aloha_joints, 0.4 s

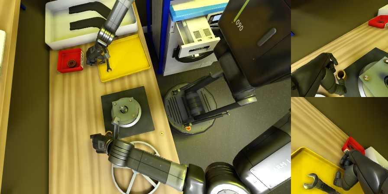R joints 76 33 -119 57 50 -20 66, 634 -292 4, 8 1 -100, 100 1 8, 13, tips 17 27 106, 18 67 108, 6 44 74, -10 40 66, -21 39 60. L joints 58 31 -70 66 63 -38 28, 617 142 63, -3 -30 -95, -98 18 -3, 30, tips 16 -16 107, 16 -79 108, 6 -43 74, -10 -40 66, -21 -39 59. Torso joints 373. Base. Camera 412 222 710, -2 -31 -95, -97 23 -6
[1.004, 0.540, -1.229, 1.145, 1.103, -0.666, 0.486, 0.31, 0.016, -0.016, 0.107, 0.016, -0.079, 0.108, 0.006, -0.043, 0.074, -0.010, -0.040, 0.066, -0.021, -0.039, 0.059, 1.318, 0.578, -2.080, 0.996, 0.881, -0.342, 1.154, 0.14, 0.017, 0.027, 0.106, 0.018, 0.067, 0.108, 0.006, 0.044, 0.074, -0.010, 0.040, 0.066, -0.021, 0.039, 0.060, 0.373, 0.000, 0.000, 0.000]

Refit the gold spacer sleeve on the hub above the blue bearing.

[1.004, 0.541, -1.229, 1.146, 1.102, -0.666, 0.486, 0.32, 0.016, -0.016, 0.107, 0.015, -0.079, 0.108, 0.006, -0.043, 0.074, -0.010, -0.040, 0.066, -0.021, -0.039, 0.059, 1.412, 0.635, -2.111, 1.127, 0.882, -0.397, 1.175, 0.14, 0.017, 0.027, 0.106, 0.018, 0.067, 0.108, 0.006, 0.044, 0.074, -0.010, 0.040, 0.066, -0.021, 0.039, 0.059, 0.373, 0.000, 0.000, 0.000]
